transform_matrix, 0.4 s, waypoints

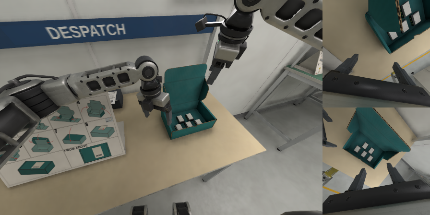R 461 -205 1120, 23 -2 -97, 89 -41 22, 60. L 403 -6 960, -9 -13 -99, -55 -82 16, 99. Base. Head -3 46. Camera 121 -5 1311, 70 -4 -72, -6 -100 0
right matrix: 0.400 0.886 0.234 0.461 0.913 -0.407 -0.020 -0.205 0.077 0.222 -0.972 1.120; gripper: 0.060
left matrix: 0.833 -0.546 -0.093 0.403 -0.554 -0.822 -0.131 -0.006 -0.005 0.161 -0.987 0.960; gripper: 0.099
base: 0.000 0.000 0.000
head: -0.059 0.799

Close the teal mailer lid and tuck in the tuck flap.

right matrix: -0.208 0.922 0.327 0.528 0.978 0.194 0.076 -0.155 0.006 0.335 -0.942 1.131
left matrix: 0.376 -0.924 0.064 0.440 -0.873 -0.377 -0.310 -0.032 0.311 0.061 -0.948 0.937
head: -0.058 0.799
